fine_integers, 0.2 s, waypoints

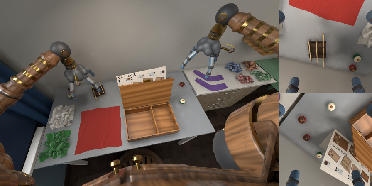R 584 -503 415, 0 0 -100, 0 100 0, 195, tips 0 -110 179, 109 0 179, 0 109 179, -109 0 179. L 642 270 300, 0 0 -100, -88 48 0, 195, tips 0 110 179, 110 0 179, 0 -110 179, -110 0 179. Base. Camera 106 -15 909, 55 -11 -83, -19 -98 0
58373,-50338,41518,2,-31392,-25,19540,0,-10957,17893,10938,2,17899,2,10938,17899,-10939,3,17899,64230,26972,30010,-16010,27016,12,19540,0,10966,17888,10981,-2,17880,0,-10980,17881,-10979,-4,17881,0,0,0

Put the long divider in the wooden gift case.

58395,-50242,41424,2,-31399,-13,19540,0,-10955,17894,10935,2,17900,2,10935,17900,-10935,3,17900,64661,27091,29610,-15978,26973,-70,17446,0,9658,17901,9611,-3,17902,0,-9610,17903,-9609,-4,17903,0,22,3
